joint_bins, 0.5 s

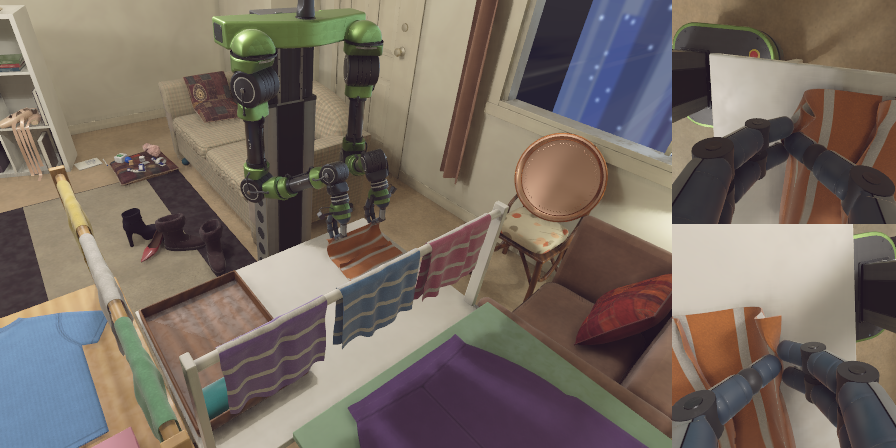R joints -26 -7 129 -15 -95 -154, 382 -71 77, -17 0 -98, -98 8 17, 0, tips 0 -11 146, 12 4 147, -12 5 147. L joints -27 -6 129 -14 -96 -158, 384 102 77, -18 0 -98, 98 1 -18, 0, tips 0 9 145, 12 -2 146, -12 -3 147. Torso joints 551. Base. Camera 1311 -816 1004, -63 50 -59, 60 80 5

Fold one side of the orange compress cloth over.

150 176 83 147 97 111 0 128 128 128 128 128 128 128 128 128 147 175 82 146 99 114 0 128 128 128 128 128 128 128 128 128 128 128 128 128
